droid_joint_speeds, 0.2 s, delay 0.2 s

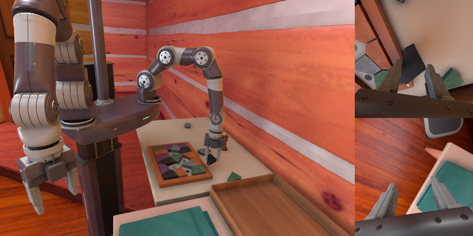R joints 38 13 19 118 0 30 -37, 307 -382 251, -1 0 -100, 1 100 0, 65. L joints 15 41 34 93 -3 12 -78, 409 282 72, 0 1 -100, 91 40 1, 46. Torso joints 885. Base. Camera 731 -504 614, -53 76 -38, 80 59 5

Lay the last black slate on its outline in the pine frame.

[0.00, 0.00, 0.00, 0.00, 0.00, 0.00, 0.00, 0.31, -0.48, -0.19, 0.18, 0.39, 0.19, -0.40, 1.45, 0.60, 0.000, 0.000, 0.000, 0.00]
